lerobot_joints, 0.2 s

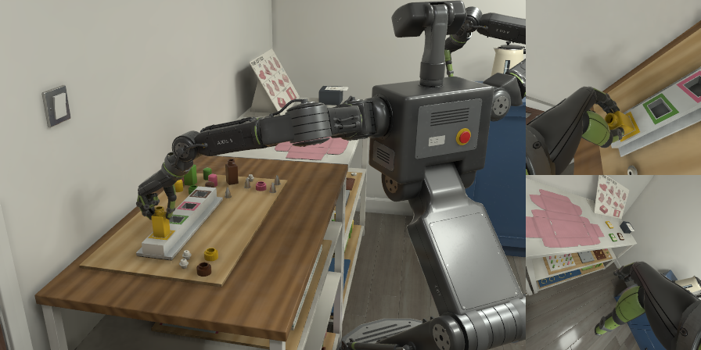R joints -1 114 33 122 -78 74 -136, 382 -306 314, 0 0 -100, 100 0 0, 96, tips 15 -12 123, 21 106 124, 4 106 125, -13 107 122, -28 104 102. L joints 71 137 -92 89 101 -38 8, 76 756 109, 2 -1 -100, -57 -82 0, 29, tips 15 -24 124, 24 -68 126, 7 -68 125, -10 -43 56, -22 -42 51. Torso joints 343. Base. Camera -1220 925 707, 88 -31 -36, -34 -94 -3
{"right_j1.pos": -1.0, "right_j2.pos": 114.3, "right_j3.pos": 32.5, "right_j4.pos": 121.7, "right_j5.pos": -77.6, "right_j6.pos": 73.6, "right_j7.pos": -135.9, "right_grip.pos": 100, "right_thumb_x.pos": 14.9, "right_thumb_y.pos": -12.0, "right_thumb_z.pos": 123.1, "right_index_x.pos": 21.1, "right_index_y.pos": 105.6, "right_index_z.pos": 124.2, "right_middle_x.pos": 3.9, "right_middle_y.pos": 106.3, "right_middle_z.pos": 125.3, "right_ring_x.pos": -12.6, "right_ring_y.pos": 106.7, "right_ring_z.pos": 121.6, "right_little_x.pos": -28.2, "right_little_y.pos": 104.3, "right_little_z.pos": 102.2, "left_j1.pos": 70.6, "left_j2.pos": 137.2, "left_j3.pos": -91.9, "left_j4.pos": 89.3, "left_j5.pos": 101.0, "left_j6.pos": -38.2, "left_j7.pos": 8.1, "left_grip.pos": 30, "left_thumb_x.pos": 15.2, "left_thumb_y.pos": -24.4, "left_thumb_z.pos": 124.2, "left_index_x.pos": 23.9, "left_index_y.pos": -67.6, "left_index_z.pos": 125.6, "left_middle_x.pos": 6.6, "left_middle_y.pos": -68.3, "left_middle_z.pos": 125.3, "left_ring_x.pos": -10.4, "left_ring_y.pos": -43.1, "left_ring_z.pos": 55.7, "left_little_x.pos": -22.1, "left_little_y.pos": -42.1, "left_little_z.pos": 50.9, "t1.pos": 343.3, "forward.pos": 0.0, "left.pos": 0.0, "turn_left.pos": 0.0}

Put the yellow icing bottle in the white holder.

{"right_j1.pos": -1.0, "right_j2.pos": 114.3, "right_j3.pos": 32.5, "right_j4.pos": 121.7, "right_j5.pos": -77.6, "right_j6.pos": 73.6, "right_j7.pos": -135.9, "right_grip.pos": 100, "right_thumb_x.pos": 14.9, "right_thumb_y.pos": -12.0, "right_thumb_z.pos": 123.1, "right_index_x.pos": 21.1, "right_index_y.pos": 105.6, "right_index_z.pos": 124.3, "right_middle_x.pos": 3.9, "right_middle_y.pos": 106.3, "right_middle_z.pos": 125.3, "right_ring_x.pos": -12.6, "right_ring_y.pos": 106.7, "right_ring_z.pos": 121.6, "right_little_x.pos": -28.2, "right_little_y.pos": 104.3, "right_little_z.pos": 102.2, "left_j1.pos": 71.4, "left_j2.pos": 136.4, "left_j3.pos": -94.0, "left_j4.pos": 89.1, "left_j5.pos": 100.3, "left_j6.pos": -36.5, "left_j7.pos": 8.5, "left_grip.pos": 15, "left_thumb_x.pos": 16.2, "left_thumb_y.pos": -41.6, "left_thumb_z.pos": 120.0, "left_index_x.pos": 22.7, "left_index_y.pos": -58.3, "left_index_z.pos": 123.3, "left_middle_x.pos": 6.2, "left_middle_y.pos": -61.0, "left_middle_z.pos": 123.0, "left_ring_x.pos": -10.6, "left_ring_y.pos": -43.4, "left_ring_z.pos": 55.4, "left_little_x.pos": -21.4, "left_little_y.pos": -41.3, "left_little_z.pos": 50.8, "t1.pos": 343.3, "forward.pos": 0.2, "left.pos": 0.1, "turn_left.pos": 0.0}
